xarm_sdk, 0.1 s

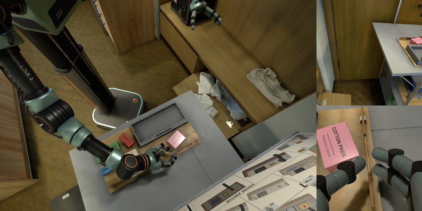R 612 -375 75, 62 45 -64, 63 -78 6, 7, tips 0 -13 144, 12 11 146, -12 11 146. L 636 268 257, 55 -81 -20, -82 -57 6, 126, tips 0 75 145, 12 -74 147, -12 -74 147. Base. Camera 602 -469 830, -14 38 -91, 96 26 -4
right.set_servo_cartesian([612.4, -374.5, 74.5, 174.8, -49.9, 43.0])
right.set_gripper_position(49)
right.move_thumb(0.0, -12.9, 144.2)
right.move_index(11.5, 11.4, 145.5)
right.move_middle(-11.5, 11.4, 145.5)
left.set_servo_cartesian([635.8, 268.5, 257.3, 163.1, -77.7, -38.9])
left.set_gripper_position(850)
left.move_thumb(0.0, 75.1, 145.4)
left.move_index(11.5, -74.1, 146.5)
left.move_middle(-11.5, -74.1, 146.5)
base.move(0.0, 0.0, 0.0)

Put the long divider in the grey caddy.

right.set_servo_cartesian([615.3, -371.9, 60.7, 174.8, -49.9, 42.9])
right.set_gripper_position(99)
right.move_thumb(0.0, -16.3, 146.0)
right.move_index(11.5, 15.5, 147.0)
right.move_middle(-11.5, 15.5, 147.0)
left.set_servo_cartesian([635.8, 268.5, 257.2, 163.3, -77.7, -39.0])
base.move(0.2, 0.1, 0.0)
